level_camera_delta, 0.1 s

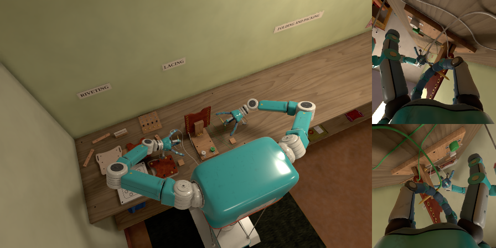R 176 1257 792, -82 45 -35, -27 -85 -45, 0, tips 0 -6 111, 80 0 120, 0 7 111, -79 0 120. L -102 1261 672, 83 45 34, -50 86 9, 0, tips 0 6 111, 80 0 119, 0 -6 111, -80 0 120. Base. Camera 1379, -4 84 54, 100 5 0

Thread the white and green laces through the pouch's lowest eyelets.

R474514495475511496500t500503498i500500500m500495497r500500499 L523515513481489486500t500497498i500500500m500505497r500500499 B500500500
